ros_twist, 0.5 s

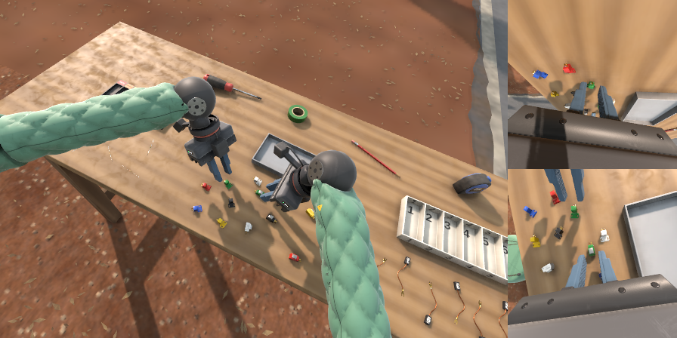R 943 -222 33, 2 48 -88, 100 -5 0, 24. L 937 -95 34, -14 -41 -90, 95 -31 0, 22. Camera 628 -258 621, 52 14 -85, 43 -90 11

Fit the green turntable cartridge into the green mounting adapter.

right_twist: {linear: {x: 0.001, y: 0.018, z: -0.029}, angular: {x: 0.00, y: 0.00, z: 0.00}}
right_gripper: {position: 0.024}
left_twist: {linear: {x: -0.005, y: -0.012, z: -0.031}, angular: {x: 0.00, y: 0.00, z: 0.00}}
left_gripper: {position: 0.022}
